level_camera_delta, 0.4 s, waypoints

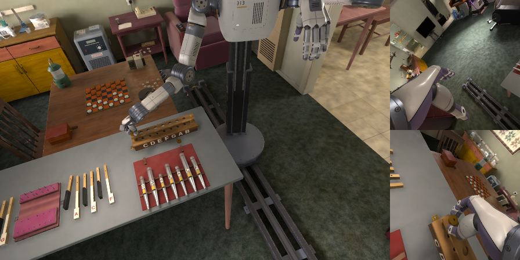R -427 904 826, -1 100 0, -83 0 56, 25, tips 16 27 124, 24 67 125, 6 68 125, -10 41 56, -22 41 51. L 307 400 695, 0 100 0, 0 0 100, 96, tips 15 12 123, 21 -106 124, 4 -106 125, -13 -107 122, -28 -104 102. Base. Camera 1816, -7 74 67, 100 10 0

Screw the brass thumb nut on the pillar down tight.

R500500502501398500511t500493500i500506500m500505500r500498506l501498508 L501500501500500500500 B500500500
